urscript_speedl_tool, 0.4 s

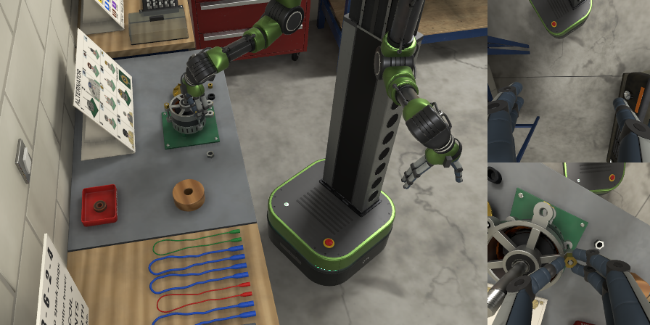R -198 1304 1355, 3 100 -5, 64 -6 -77, 8, tips 0 -13 145, 12 14 146, -12 10 146. L 492 1184 938, 0 100 0, 100 0 6, 126, tips 0 75 145, 12 -74 147, -12 -74 147. Base. Camera 1439, -2 76 65, 100 3 0

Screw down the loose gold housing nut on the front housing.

speedl(in_tool([0.004, -0.001, 0.001, 0.01, -0.07, 1.42]), a=5) # right
rq_move(255) # right
set_thumb([0.000, -0.029, 0.012]) # right
set_index([0.000, 0.019, 0.006]) # right
set_middle([0.000, 0.018, 0.007]) # right
speedl(in_tool([0.001, -0.001, 0.000, 0.00, 0.00, 0.00]), a=5) # left
rq_move(0) # left
set_thumb([0.000, 0.000, 0.000]) # left
set_index([0.000, 0.000, 0.000]) # left
set_middle([0.000, 0.000, 0.000]) # left
set_base([0.000, 0.000, 0.000])
